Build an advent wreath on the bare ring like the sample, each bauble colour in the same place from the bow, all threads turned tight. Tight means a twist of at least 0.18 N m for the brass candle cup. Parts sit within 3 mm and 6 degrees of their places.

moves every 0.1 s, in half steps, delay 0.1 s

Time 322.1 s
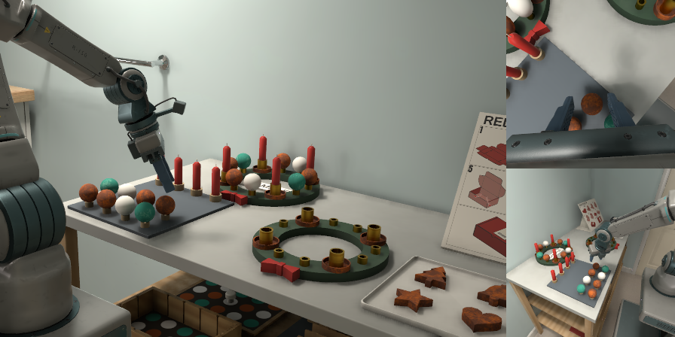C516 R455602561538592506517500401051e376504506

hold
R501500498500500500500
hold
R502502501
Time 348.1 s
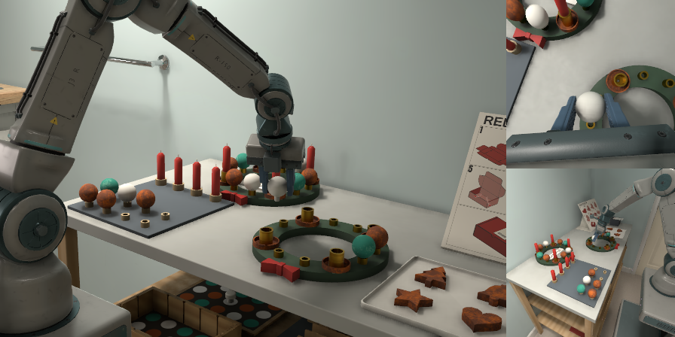C516 R520599550510592538596501474041e444501498

R612510488501514498500
R612514488501514498500
R609516489498514499500
R601516488498514499500e562552525
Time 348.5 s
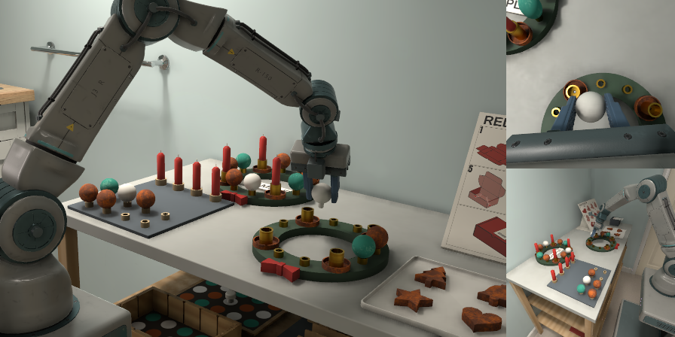C516 R543602548514592536593500464041e458510504

R588516490501512498500e555550521
R561520495501508498500e543540514
R538524495
R517516499
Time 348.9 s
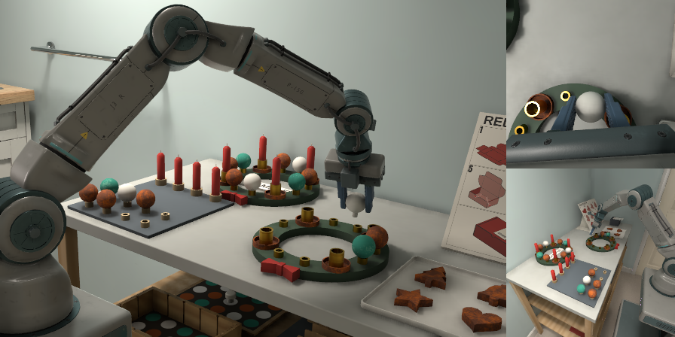C516 R556606546516592535591500459041e467519507

hold
R500500500500502500500
hold
hold
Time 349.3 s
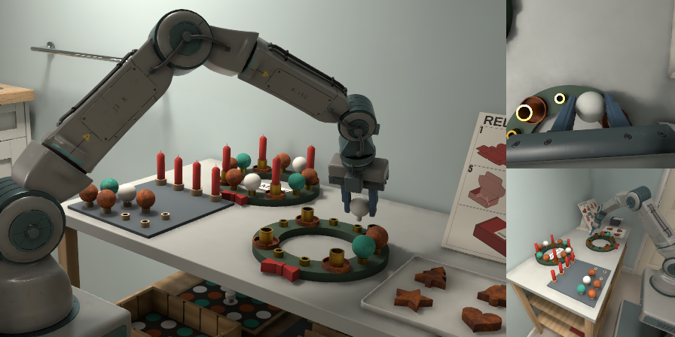C516 R557608546517592535591500458041e468520507

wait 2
R499500502
R499504502
R498508503
R499510502
R499508502
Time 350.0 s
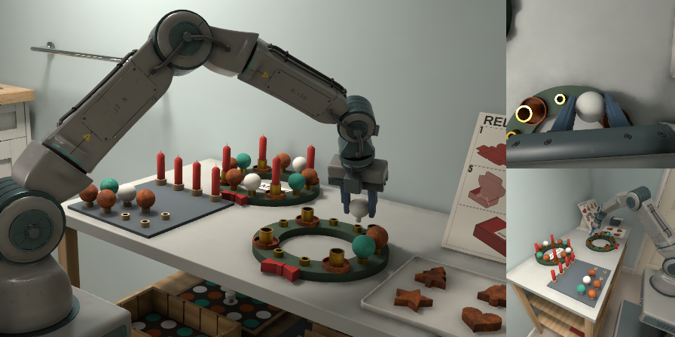C516 R557609547517592535591500458041e468520508

R500508500
R500510500
R500512500
R500510500
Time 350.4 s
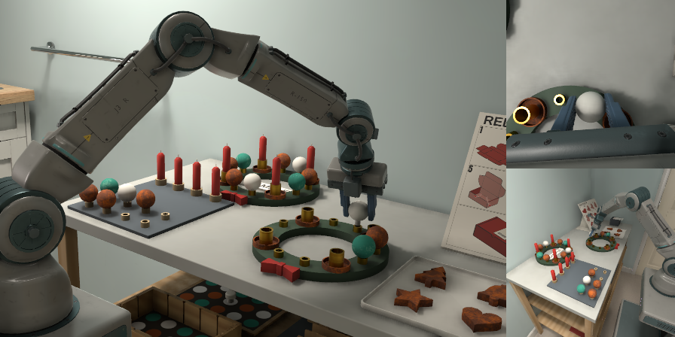C516 R557610547517592535591500458041e469520508

R500510500
R499510502
R499512502
hold
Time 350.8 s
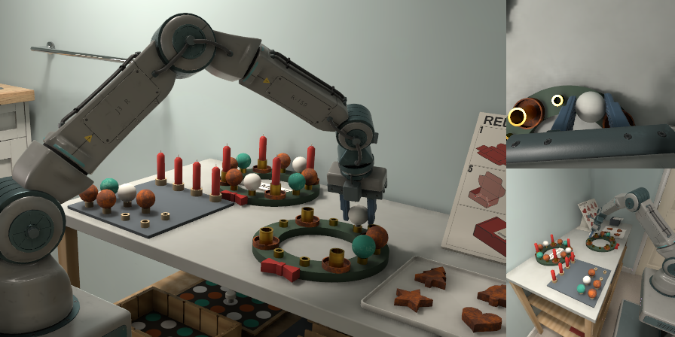C516 R557613547517592535591500458041e469521508

R500504500
hold
hold
R500502500500500500510
hold
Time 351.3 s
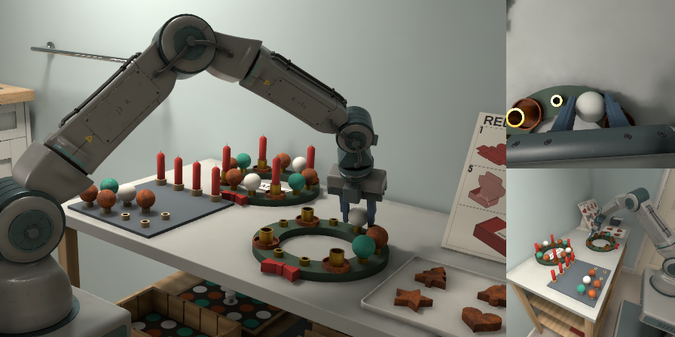C516 R557613547517592535591500458041e469521508

hold
hold
R500492500
R500478500
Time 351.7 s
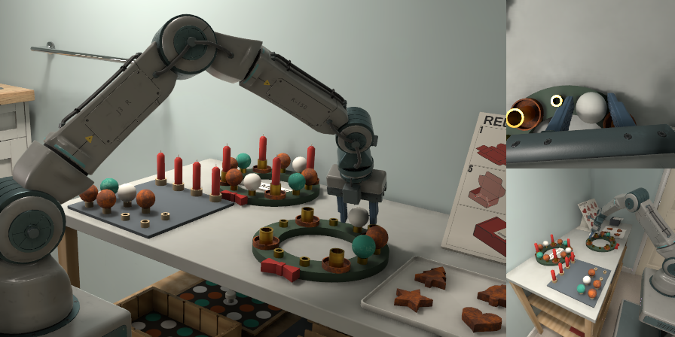C516 R557613547517592535591500458051e469521508

R495452501
R485426502
R462416510500496500500
R434424516500492500500
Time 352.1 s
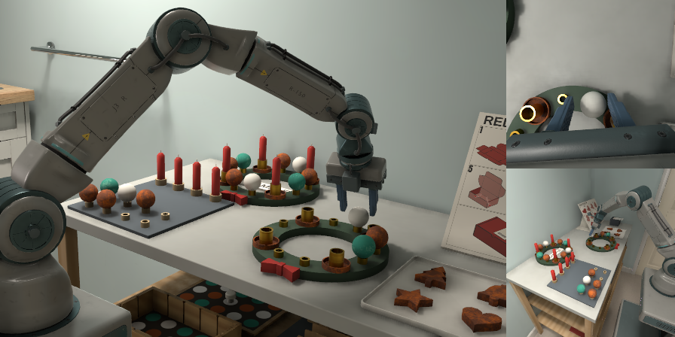C516 R555602547517592535591500458051e464515506

R410446525500488500500
R395470528500486500500
R388490531500486500500
R386498530499486502500e431460487
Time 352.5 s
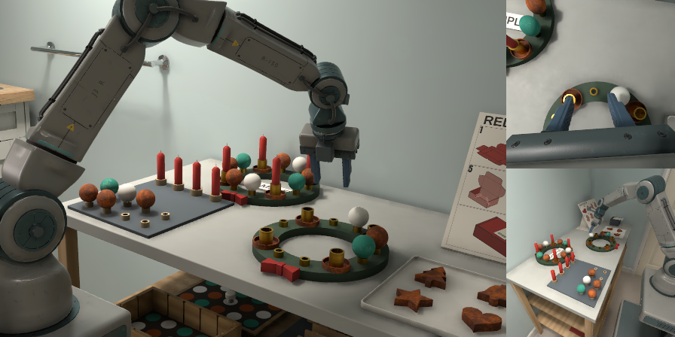C516 R536593552514592537594499466051e449505502

R386500530501486503500e435466484
R386500530501486503500
R386500530500486500500
R385500531500486500500
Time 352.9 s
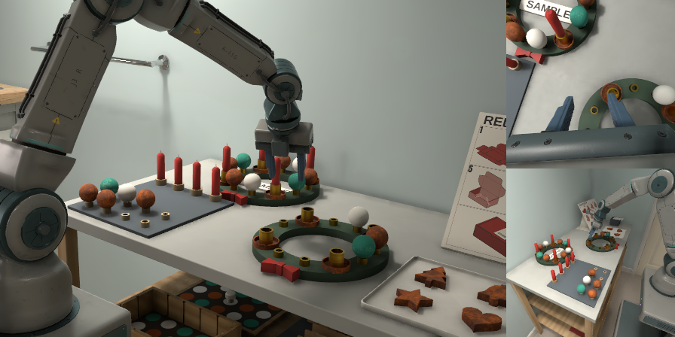C516 R513593558510592538597500475051e436498498

R385500531500486500500
R386500530499486502500
R386500530499486502500
R386502530500486500500
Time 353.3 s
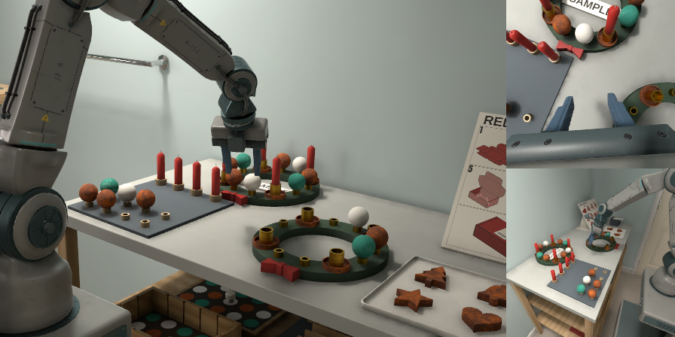C516 R489593565506592539599500485051e426494492

R388504531500486500500
R386508530502486501500
R388510531501486503500
R386512530499486502500
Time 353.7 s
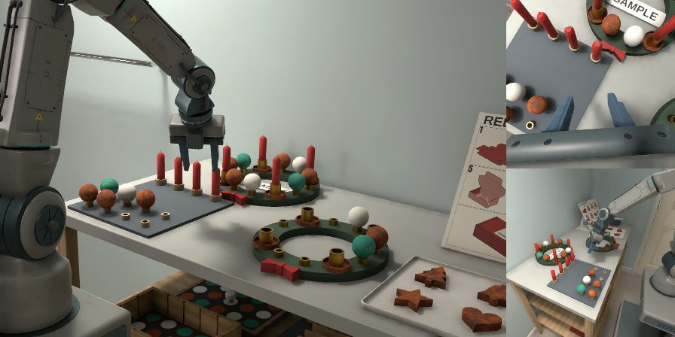C516 R466594571502592540600500495051e420492487

R386516530500486500500
R386518530500486500500
R392518528502486501500
R400520526499488502500
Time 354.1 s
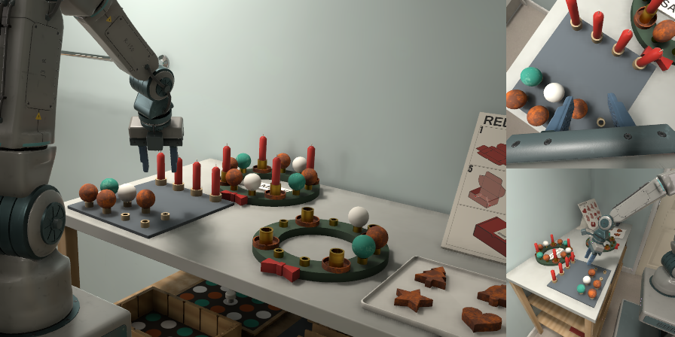C516 R443597576499592539600499505051e416492487

R420524520500490500500
R448528513500494500500
R474524508
R491512504
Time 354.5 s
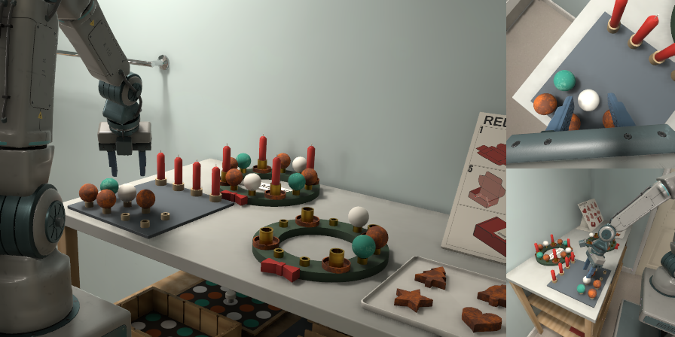C516 R428602580496592539599499510051e414492491

hold
hold
hold
R504512500500498500500
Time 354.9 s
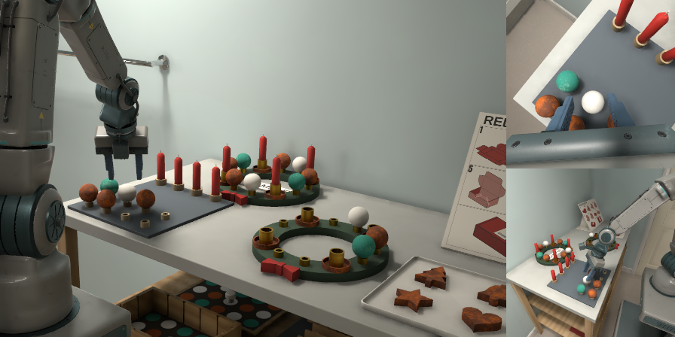C516 R428603580496592539599500510051e414492491

R506524501
R503534502
R502536501
R500538500
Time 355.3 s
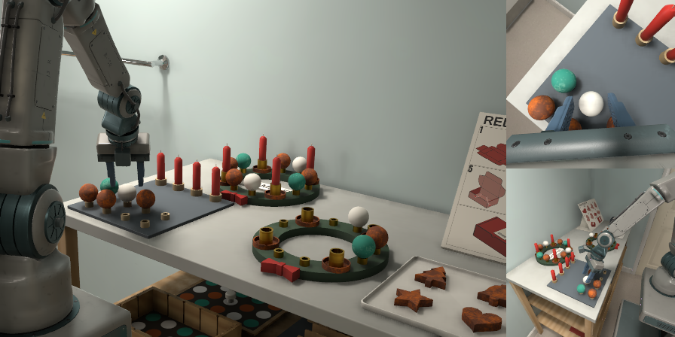C516 R429609581496592539599500511051e416494496

R500538500e504510528
R500528500e503508523
R500516500e502504513
hold
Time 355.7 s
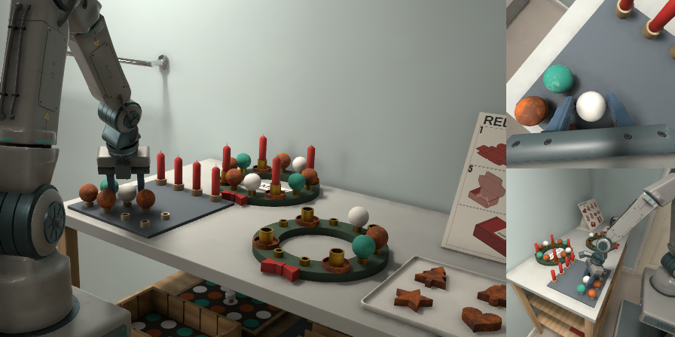C516 R428615581496592539599500511051e417495500

hold
hold
R501500498499500502496
hold
R500500500500500500496
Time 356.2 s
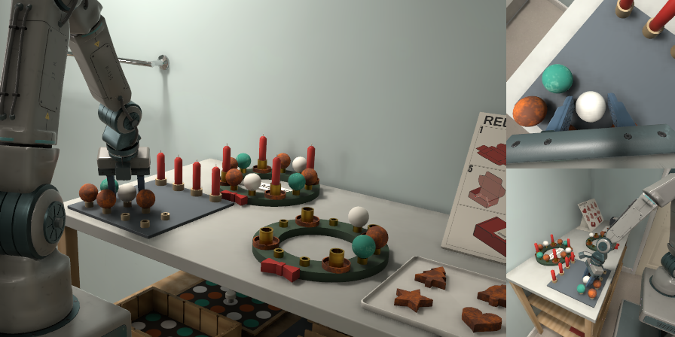C516 R429615580495592539599500511047e417495500

hold
R500500500500500500496
hold
R500500500500500500496
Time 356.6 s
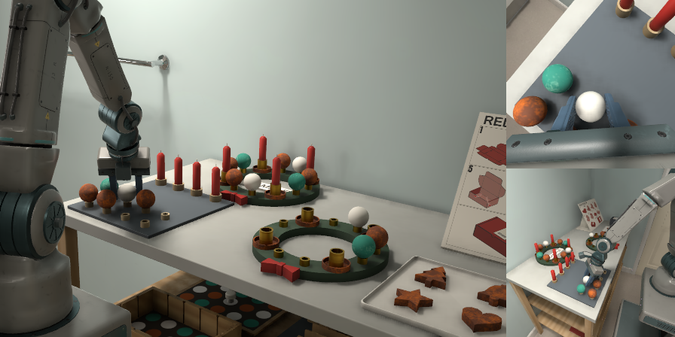C516 R429615581495592539599500511042e417495500

hold
R500500500500500500496
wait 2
R500484500
R500466500
R501450498
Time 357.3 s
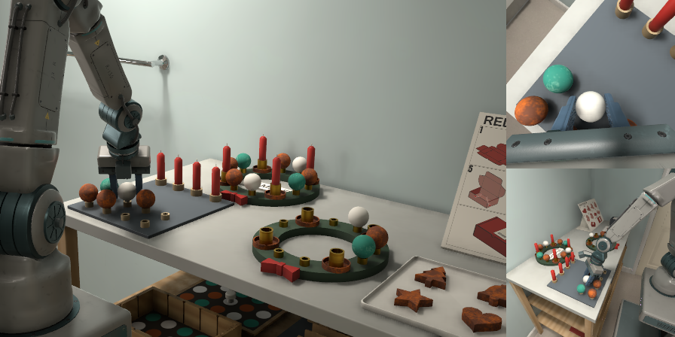C516 R429612581495592539599500511041e416495498

R503444495500502500500
R519434484500510500500
R543428467500518500500
R566446449500528500500
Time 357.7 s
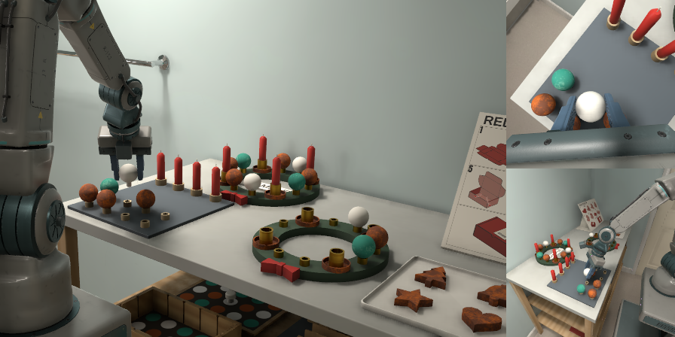C516 R433599577498592539600500505041e414491487

R583470436500534500500
R591490431500536500500
R592498429500536500500
R592502429500536500500
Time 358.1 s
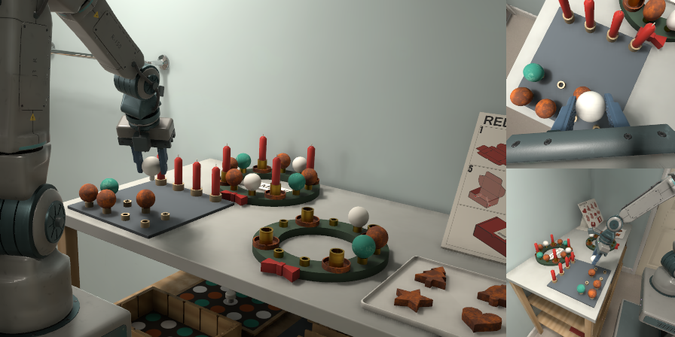C516 R450595564507592539598501480041e415490476

R592502429500536500500
R593500427498538499500
R592500429498538499500
R592500429500536500500
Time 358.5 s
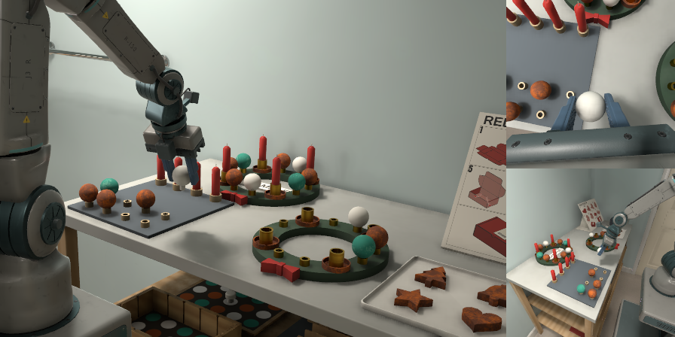C516 R469595549517592535589500455041e415490471

R593502427500536500500
R591504426500536500500
R591504426498536499500
R590508428498538499500
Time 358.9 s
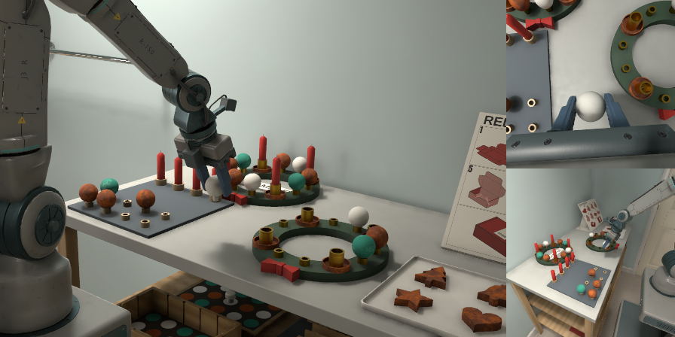C516 R488596534525592530575501434041e417490472

R590510428498538499500
R590514428500536500500
R589518425500536500500
R588522427500536500500
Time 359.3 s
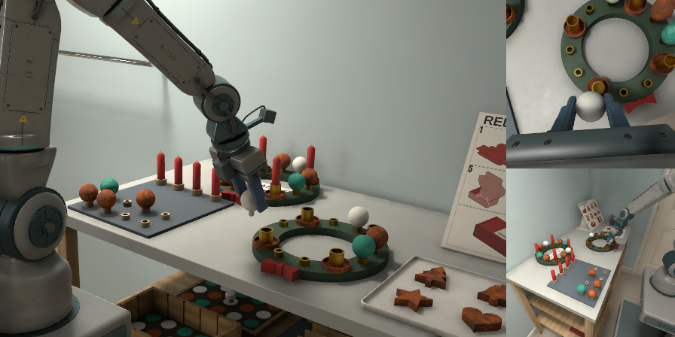C516 R506598520532592522556501417041e423491478

R586526430498536499500
R581526435498534499500
R570526442498530499500e549520543
R548526459501520498500e540518534
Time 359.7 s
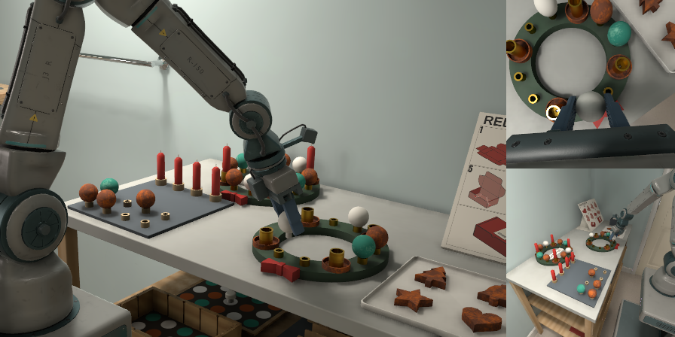C516 R522604506536592513534500406041e433494487

R529528475501512498500e532514521
R513518489e518508509
Re508502502
hold
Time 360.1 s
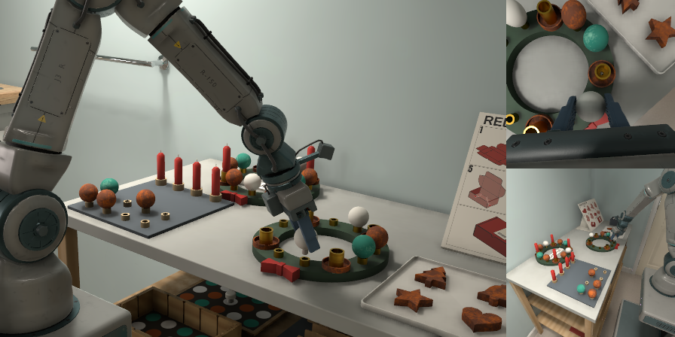C516 R526608503537592512529500404041e438496490

hold
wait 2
R500502500
R501506498
R502510497
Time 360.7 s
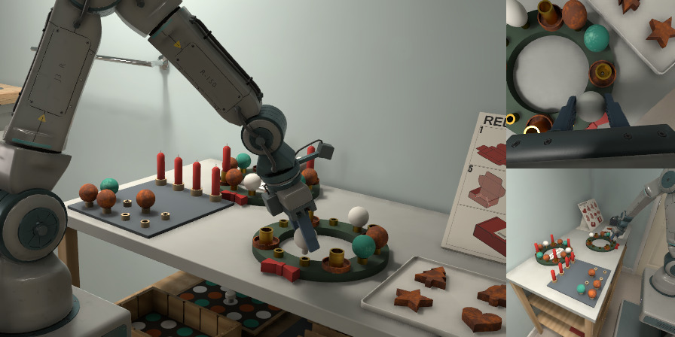C516 R526608503537592512529500404041e438496490

R501512498
R500510500
R500510500
R501510498
